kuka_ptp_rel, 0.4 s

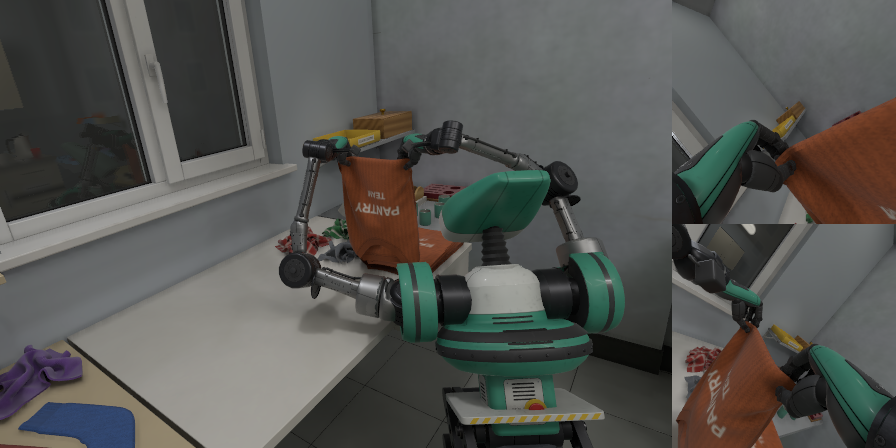R joints 164 -1 -60 83 66 -93 65, 448 181 1167, 52 22 -82, 76 32 57, 4, tips 15 43 122, 23 62 126, 3 60 125, -13 55 122, -28 56 109. L joints 141 72 -49 93 90 -75 9, 568 357 1166, 63 -17 -76, -72 22 -65, 2, tips 21 -42 122, 22 -61 126, 5 -58 125, -12 -53 122, -27 -54 109. Torso joints 22. Base. Camera -745 312 1442, 94 7 -35, 4 -99 -9

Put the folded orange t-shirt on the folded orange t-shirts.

R: PTP_REL {A1 -4.42, A2 2.78, A3 -2.22, A4 4.65, A5 -0.82, A6 -1.74, A7 2.54}
R: GRIP(0.0)
R: SET_little({little_x -0.1, little_y -1.4, little_z 0.0})
L: PTP_REL {A1 -5.45, A2 0.92, A3 -1.25, A4 3.25, A5 0.34, A6 5.02, A7 0.22}
L: GRIP(0.0)
